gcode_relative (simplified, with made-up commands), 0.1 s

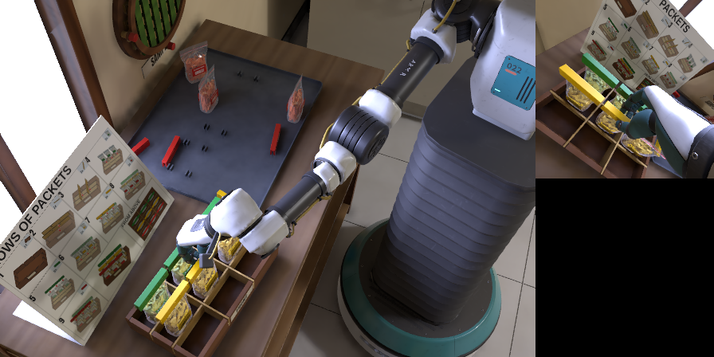R 666 -352 946, 1 14 -99, 28 -95 -13, 8, tips 17 37 125, 22 61 123, 4 58 121, -10 40 66, -22 39 60. Base. Camera 1026 102 2044, -46 -35 -82, -61 79 0

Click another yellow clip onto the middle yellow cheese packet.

G91 G1 X0.5 Y0.0 Z3.4 A-0.2 B0.0 C0.0 S0.0
